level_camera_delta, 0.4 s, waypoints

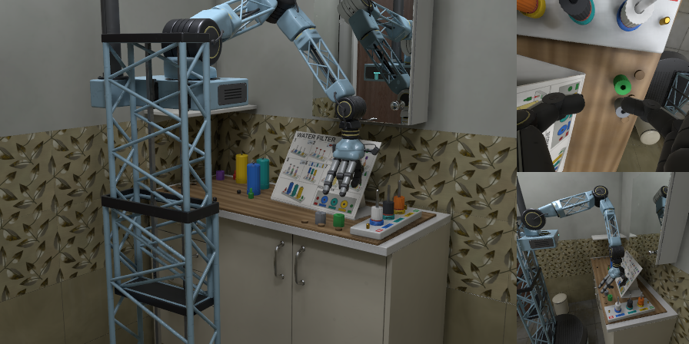R 316 496 2092, 2 100 -1, -54 0 -84, 47, tips 0 -36 157, 30 124 157, 0 34 160, -30 125 157. Base. Camera 1493, 0 20 98, 100 0 0

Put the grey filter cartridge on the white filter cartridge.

R398560498501557502501t500500500i500500500m500500500r500499501 B500500500
